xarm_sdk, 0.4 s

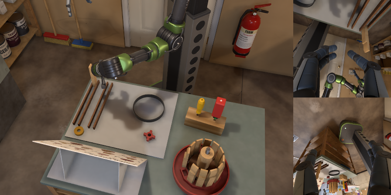R 389 -379 231, -19 25 -95, -96 -27 12, 126, tips 0 -75 146, 12 74 147, -12 74 147. L 476 162 228, -42 -49 -77, 82 -57 -8, 26, tips 0 22 145, 12 -21 146, -12 -21 146. Base. Camera 802 1046 1233, -32 -51 -80, -85 52 0
right.set_servo_cartesian([388.8, -379.0, 230.6, 172.8, 16.7, -76.4])
right.set_gripper_position(850)
right.move_thumb(0.0, -74.9, 145.6)
right.move_index(11.5, 73.7, 146.7)
right.move_middle(-11.5, 73.7, 146.7)
left.set_servo_cartesian([476.4, 162.3, 228.3, -173.9, 39.3, 59.0])
left.set_gripper_position(178)
left.move_thumb(0.0, 22.4, 145.1)
left.move_index(11.5, -21.0, 146.0)
left.move_middle(-11.5, -21.3, 146.3)
base.move(0.0, 0.0, 0.0)

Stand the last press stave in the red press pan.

right.set_servo_cartesian([388.8, -379.2, 230.5, 172.8, 16.8, -76.4])
right.move_index(11.5, 73.6, 146.8)
left.set_servo_cartesian([516.3, 50.2, 207.8, -174.6, 47.0, 46.7])
left.set_gripper_position(175)
left.move_thumb(0.0, 22.5, 145.1)
left.move_index(11.5, -21.1, 146.0)
left.move_middle(-11.5, -21.4, 146.2)
base.move(0.0, 0.1, 0.0)
